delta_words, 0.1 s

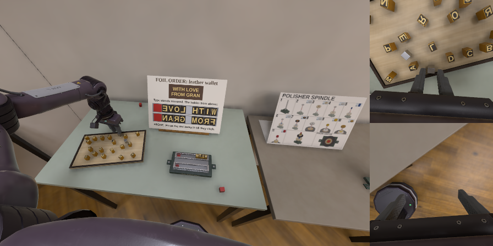R 660 569 -39, 0 100 0, 83 0 -56, 110. L -373 594 462, 0 100 0, -96 0 27, 24. Base. Head 11 49. Camera 655, 0 75 66, 100 0 0

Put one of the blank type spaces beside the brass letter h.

R right 0 L down 17 tipaway 0 E499500
